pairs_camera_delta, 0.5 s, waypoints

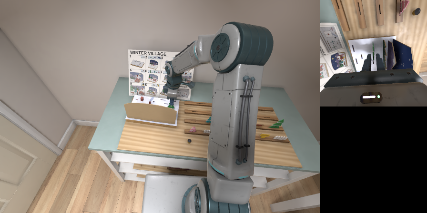R 66 -27 822, 0 64 77, -16 76 -63, 14. Base. Camera 1542, 0 -64 -77

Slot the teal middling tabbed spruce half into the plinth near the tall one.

position x=+84 y=+5 z=-51 rotation rx=-0.1 ry=-0.5 rz=-0.7 grip=+7 | base forward=+0 left=+0 turn_left=+0.0
